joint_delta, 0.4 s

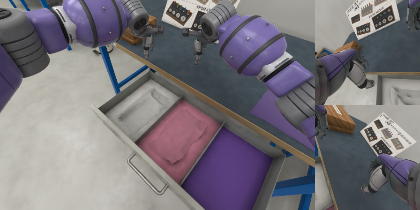R joints 93 20 -58 69 33 -73 42, 698 -105 908, 3 -3 -100, 100 -3 3, 44, tips 15 17 124, 21 77 126, 4 76 126, -12 77 122. L joints 112 23 -94 64 60 -54 46, 710 101 907, 3 3 -100, -99 10 -2, 45, tips 15 -17 124, 21 -77 126, 4 -76 126, -13 -77 122. Torso joints 408. Base. Head 6 54. Camera 168 8 1278, 58 6 -81, 10 -99 0

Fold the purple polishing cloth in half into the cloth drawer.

R500500500501500499501499t500500500i500500500m500500500r500500500 L500502500503498500503501t500500500i500500500m500500500r500500500 B491463359
